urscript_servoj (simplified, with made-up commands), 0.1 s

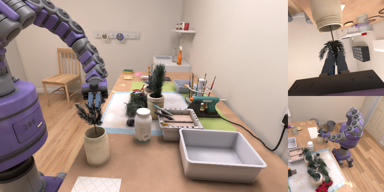R joints -16 15 -36 28 -7 18 139, 456 -38 206, 25 -93 -28, 97 26 2, 13. Torso joints 84. Base. Camera 657 -510 473, -5 91 -41, 100 6 2
servoj([-0.2728, 0.2671, -0.6344, 0.4968, -0.1147, 0.3193, 2.4212])
rq_move(219)
set_torso([0.084])
set_base([0.000, 0.000, 0.0000])

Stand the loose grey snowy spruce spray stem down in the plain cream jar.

servoj([-0.3291, 0.3022, -0.5213, 0.4949, -0.3486, 0.3317, 2.6238])
rq_move(226)
set_torso([0.081])
set_base([0.000, 0.000, 0.0004])
